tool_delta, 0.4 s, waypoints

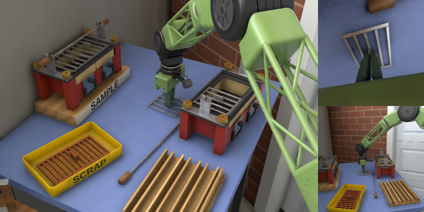R 43 795 1055, 0 100 0, -56 0 -83, 5. Base. Camera 797, 1 60 80, 100 -1 0

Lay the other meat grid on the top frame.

R543484367500500500495 B500500500
